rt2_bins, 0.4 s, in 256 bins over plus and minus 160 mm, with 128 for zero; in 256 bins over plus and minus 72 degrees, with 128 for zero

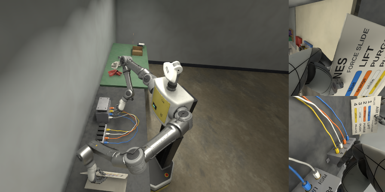R 369 -354 1023, 54 -46 -70, 41 87 -26, 42, tips 12 11 131, 16 91 132, 7 47 80, -11 44 71. L 625 206 1042, -69 9 -72, -53 -74 42, 0, tips 17 -43 133, 24 -56 135, 4 -55 134, -12 -54 132. Base. Camera 642 624 2108, -39 -65 -65, -90 43 10

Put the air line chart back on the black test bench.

0 128 128 128 128 128 128 152 128 128 128 128 128 128 128 128 128 128 128 128 118 122 154 128 128 121 254 127 128 128 128 128 128 128 127 128 128 128 128 128 128 128
